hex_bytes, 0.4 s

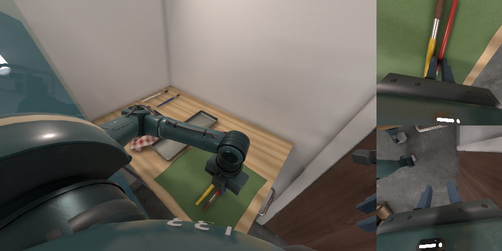R 399 373 109, 1 100 0, 63 0 78, 36. L 105 474 220, 0 100 0, 72 0 -69, 12. Base. Head 38 42. Camera 1309, 0 67 74, 100 0 0

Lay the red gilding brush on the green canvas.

800800800800800800ABE8008007F3800800800C16800800800800800
